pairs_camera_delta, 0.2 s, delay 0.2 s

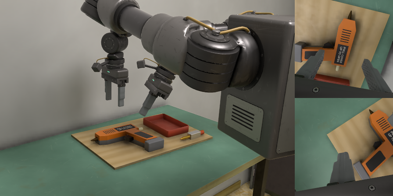R -13 44 1144, -49 86 13, -28 -29 91, 0. L -118 7 1260, -3 95 30, -59 -26 77, 76. Base. Camera 548, 3 -95 -30

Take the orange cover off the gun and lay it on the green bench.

R: position x=-2 y=+38 z=+12 | L: position x=-1 y=+39 z=+12 rotation rx=-0.1 ry=+0.0 rz=+0.0
